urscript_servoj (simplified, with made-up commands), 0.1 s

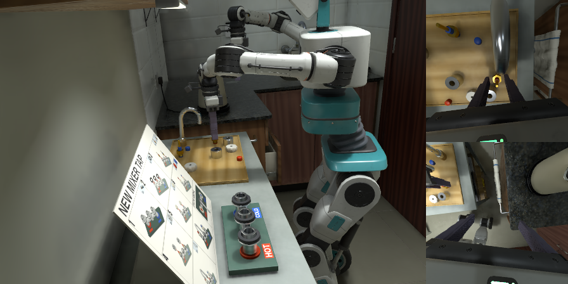R joints 120 53 -97 109 -67 100 -123, 400 -241 1070, 0 0 -100, 0 -100 0, 128. L joints 100 14 -108 85 101 -76 85, 479 35 887, 0 0 -100, 29 -96 0, 42. Torso joints 344. Base. Camera 188 1274 1367, 22 -90 -37, -98 -20 -9
right: servoj([2.0952, 0.9287, -1.6879, 1.9095, -1.1723, 1.7524, -2.1415])
right: rq_move(0)
left: servoj([1.7427, 0.2458, -1.8768, 1.4812, 1.7675, -1.3290, 1.4842])
left: rq_move(171)
set_torso([0.344])
set_base([0.000, 0.000, 0.0000])

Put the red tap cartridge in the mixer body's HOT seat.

left: servoj([1.7429, 0.2388, -1.9092, 1.4809, 1.7715, -1.2949, 1.4840])
